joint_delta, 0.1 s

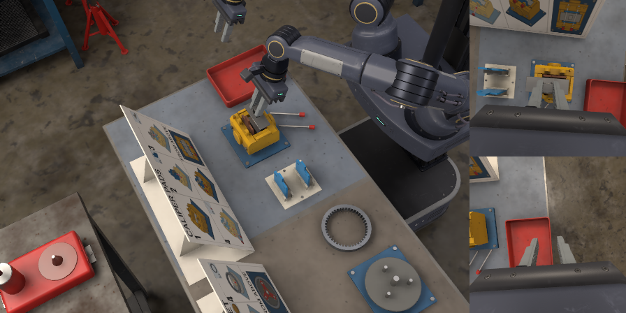R joints 54 17 55 96 141 -57 10, 496 -340 169, 34 0 -94, 0 -100 0, 34. L joints -15 47 38 76 120 -73 64, 541 -49 173, 37 1 -93, 1 -100 0, 17. Torso joints 445. Base. Camera 915 702 1367, -18 -47 -86, -88 47 -7

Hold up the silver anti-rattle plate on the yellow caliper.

R499500500500500500501500 L559450505555513522486483
